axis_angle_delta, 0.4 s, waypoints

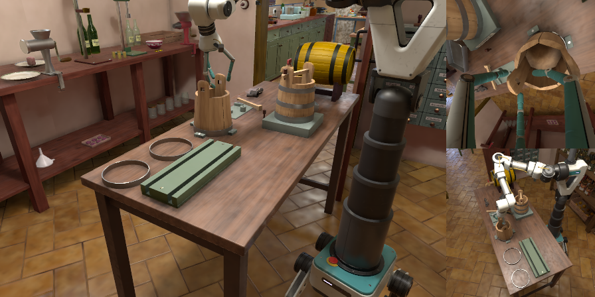R 126 -622 196, -35 -10 -93, 67 -72 -17, 64, tips 0 -39 199, 32 19 199, -34 19 199. Base. Camera 999 262 517, -64 -63 -45, -70 71 0

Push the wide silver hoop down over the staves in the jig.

position: -0.4 0.0 3.0; rotation: 0.18 0.98 0.07 0.7; gripper: 6.4; thumb: 0.0 0.1 0.0; index: 0.1 0.0 0.0; middle: 0.0 0.0 0.0
base: 0.0 -0.1 0.0
